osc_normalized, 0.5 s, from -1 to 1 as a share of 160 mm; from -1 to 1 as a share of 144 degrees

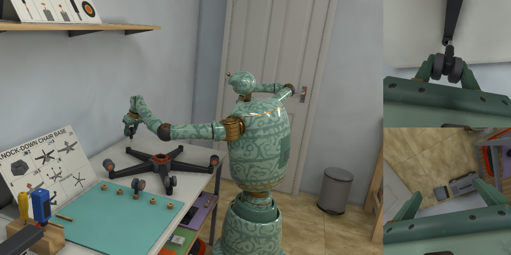R 328 -429 161, 0 -1 -100, 0 100 -1, 110. L 712 302 140, 31 -6 -95, 20 98 0, 50. Base. Camera -477 1608 791, 48 -81 -32, -85 -53 7

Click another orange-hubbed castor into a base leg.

[0.000, 0.000, 0.000, 0.000, 0.000, 0.000, -1.00, 0.163, -0.020, -0.194, -0.001, -0.001, 0.020, 0.28, 0.000, 0.000, 0.000]
